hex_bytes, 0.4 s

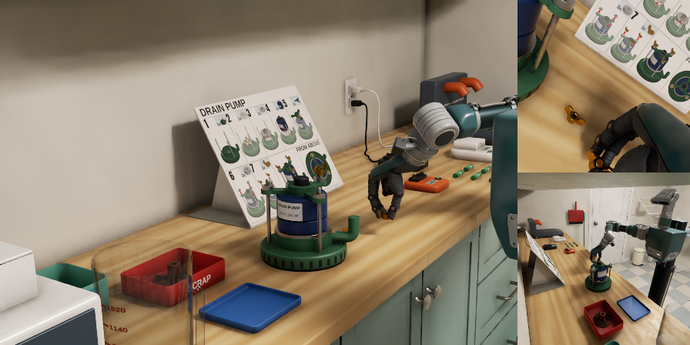R 256 469 1474, 0 100 0, -72 0 70, 8, tips 15 34 125, 24 57 125, 7 57 126, -9 41 59, -21 40 53. Camera 523, -1 25 97, 100 3 0

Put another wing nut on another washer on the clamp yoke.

9548913BD7F880D7B5FFF8078167F58008008008008008007F480B7FD800800800
